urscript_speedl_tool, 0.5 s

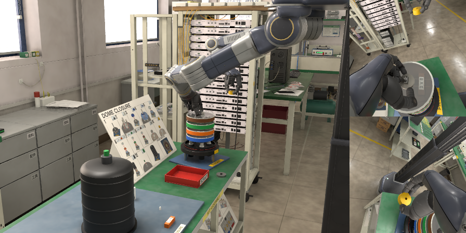R 274 324 1762, 0 100 0, 71 0 -70, 24, tips 14 25 124, 23 64 125, 6 64 126, -10 42 56, -22 42 51. L 117 401 1591, 37 93 -9, -22 0 -98, 21, tips 16 -21 106, 17 -70 107, 6 -43 74, -10 -40 66, -22 -40 59. Base. Camera 611, 0 25 97, 100 0 0

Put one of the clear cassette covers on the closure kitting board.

speedl(in_tool([0.000, -0.001, 0.000, 0.00, 0.00, 0.00]), a=5) # right
rq_move(232) # right
set_thumb([0.000, 0.000, 0.000]) # right
set_index([0.000, 0.000, 0.000]) # right
set_middle([0.000, 0.000, 0.000]) # right
set_ring([0.000, 0.000, 0.000]) # right
set_little([0.000, 0.000, 0.000]) # right
speedl(in_tool([0.015, 0.000, -0.035, 0.00, 0.00, 0.00]), a=5) # left
rq_move(245) # left
set_thumb([0.003, -0.008, -0.001]) # left
set_index([0.003, 0.008, -0.003]) # left
set_middle([0.000, 0.000, -0.010]) # left
set_ring([0.000, 0.000, -0.010]) # left
set_little([0.003, 0.000, -0.007]) # left
set_base([0.000, 0.000, 0.000])
